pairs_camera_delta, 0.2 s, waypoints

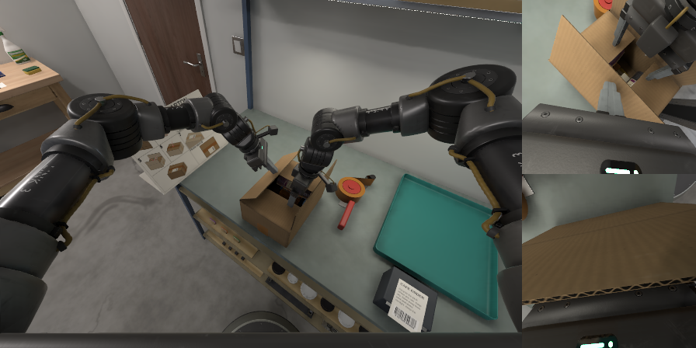R 136 64 711, -8 60 80, -59 62 -53, 110. L 45 -16 707, 57 55 61, -4 76 -65, 0. Base. Head 0 49. Camera 1575, 0 -65 -76

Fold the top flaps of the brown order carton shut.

R: position x=+0 y=+1 z=+2 rotation rx=-0.2 ry=+0.0 rz=+0.1 | L: position x=+7 y=+23 z=+18 rotation rx=-0.3 ry=-0.1 rz=+0.5 | base forward=+0 left=+0 turn_left=+0.0
